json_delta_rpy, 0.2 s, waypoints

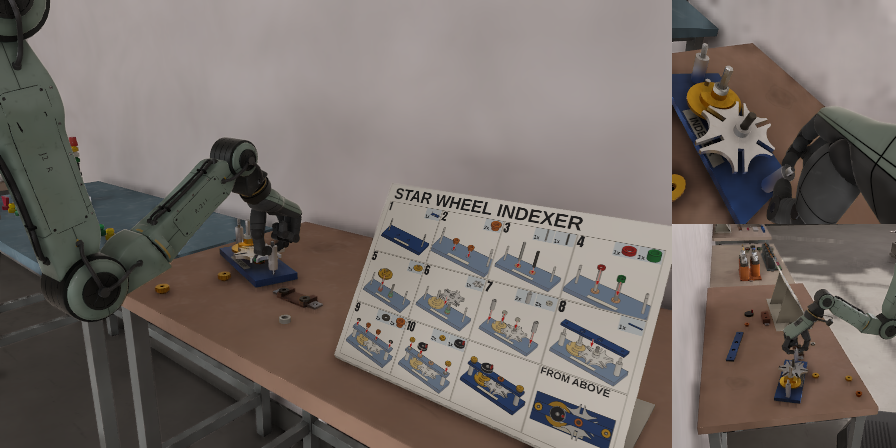R 533 205 65, 0 0 -100, 91 42 0, 6, tips 22 37 128, 24 71 130, 8 54 76, -14 52 68. Base. Camera 107 -821 442, 47 84 -27, 87 -49 -1

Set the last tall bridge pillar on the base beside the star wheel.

{"arm": {"position": {"x": 0.1, "y": 0.1, "z": -10.1}, "rotation": {"roll": 0.0, "pitch": -0.1, "yaw": 0.0}, "grip": 0.00, "thumb": {"thumb_x": 1.0, "thumb_y": 5.3, "thumb_z": -2.1}, "index": {"index_x": 1.0, "index_y": -7.0, "index_z": -3.7}, "middle": {"middle_x": 0.0, "middle_y": 0.0, "middle_z": -0.1}, "ring": {"ring_x": 0.0, "ring_y": 0.1, "ring_z": 0.0}}, "base": {"forward": 0.2, "left": 0.0, "turn_left": 0.0}}
